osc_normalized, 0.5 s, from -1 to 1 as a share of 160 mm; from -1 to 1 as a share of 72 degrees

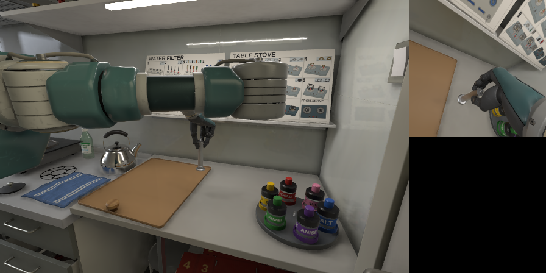R 513 -264 1070, -1 0 -100, 93 -37 -1, 11, tips 15 33 124, 24 59 126, 6 60 125, -10 41 57, -22 41 52. Base. Camera -174 -502 1303, 92 29 -27, 31 -95 0

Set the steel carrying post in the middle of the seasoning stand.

[-0.181, -0.712, 0.056, 0.005, -0.002, 0.234, 1.00, 0.000, 0.000, 0.000, 0.000, 0.000, 0.000, 0.000, 0.000, 0.000, 0.000, 0.000, 0.000, 0.000, 0.000, 0.000, 0.000, 0.000, 0.000]
